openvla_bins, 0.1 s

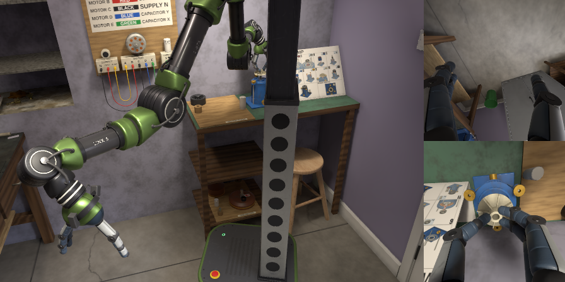R 278 -408 1930, 5 87 49, -97 16 -20, 12, tips 0 -15 144, 12 15 146, -12 15 146. L -276 251 804, 5 87 49, 98 5 -19, 126, tips 0 75 145, 12 -74 147, -12 -74 147. Base. Camera 806, -5 -87 -49

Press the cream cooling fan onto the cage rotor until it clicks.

129 129 129 128 128 128 0 128 128 128 128 128 128 128 128 128 128 128 128 128 128 128 255 128 128 128 128 128 128 128 128 128 128 128 128
